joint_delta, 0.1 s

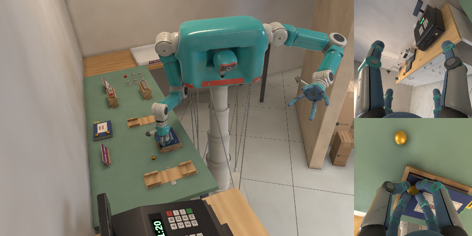R joints -17 -10 13 123 -6 -104 167, 228 -340 46, 1 -1 -100, -99 16 -1, 18, tips 0 -16 123, 16 0 123, 0 15 122, -15 0 122. L joints -6 77 -17 127 39 3 95, 429 291 355, 76 -64 -11, -63 -68 -36, 126, tips 0 73 123, 73 0 123, 0 -73 123, -73 0 123. Torso joints 649. Base. Camera 1312 -233 964, -82 -2 -57, 4 100 -8

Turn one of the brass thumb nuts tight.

R499514486497510499470505t500497499i502500499m500503500r497500500 B500500500
